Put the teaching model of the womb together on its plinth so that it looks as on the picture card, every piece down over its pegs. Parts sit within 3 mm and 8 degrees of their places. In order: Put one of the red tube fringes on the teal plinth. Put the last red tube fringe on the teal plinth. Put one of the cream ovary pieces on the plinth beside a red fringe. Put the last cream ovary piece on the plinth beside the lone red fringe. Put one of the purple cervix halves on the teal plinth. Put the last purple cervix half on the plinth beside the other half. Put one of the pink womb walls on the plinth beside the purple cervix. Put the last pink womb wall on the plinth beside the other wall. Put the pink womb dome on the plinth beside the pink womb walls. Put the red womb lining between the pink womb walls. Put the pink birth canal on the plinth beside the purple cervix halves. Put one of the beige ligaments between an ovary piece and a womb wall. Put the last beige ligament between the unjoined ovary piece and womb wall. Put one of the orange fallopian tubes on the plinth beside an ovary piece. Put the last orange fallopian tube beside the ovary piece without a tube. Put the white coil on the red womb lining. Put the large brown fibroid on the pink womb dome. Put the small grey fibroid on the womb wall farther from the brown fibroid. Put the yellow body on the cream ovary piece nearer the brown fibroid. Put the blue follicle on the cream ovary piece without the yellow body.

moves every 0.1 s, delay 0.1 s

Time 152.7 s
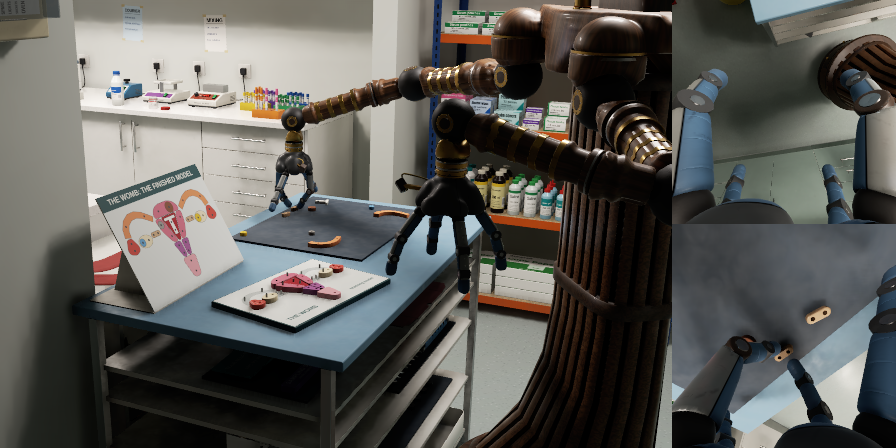C517 R465687926500600500411500545021t500480679i646500657m500520679r355500658e563583906 L555635631500600500484500599196t500610679i610500679m500390679r390500679e647587585

R502502499
hold
Rt500502500m500498500
Rt500505500m500495500
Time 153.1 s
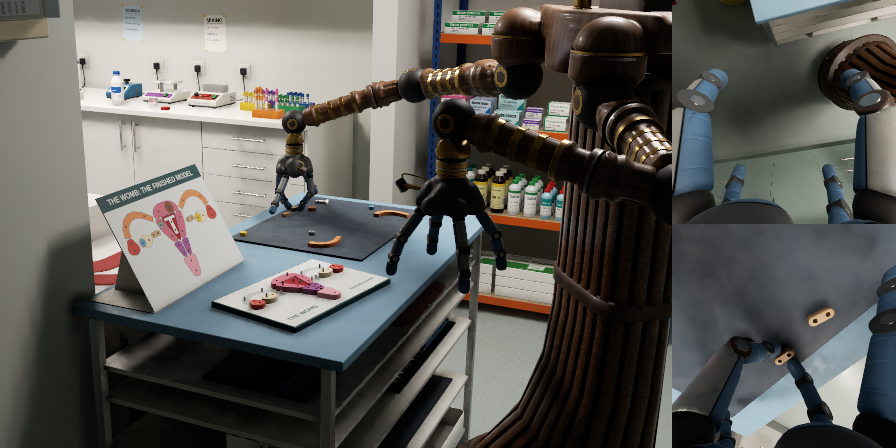C517 R465687926500600500411500545021t500480679i646500657m500520679r355500658e563583906 L555635631500600500484500599196t500610679i610500679m500390679r390500679e647587585

R501499499500499500500
Rt500504500m500494500
Rt500503498i498500501m500494497r502500502
Rt500503498i496500504m500495497r506500505
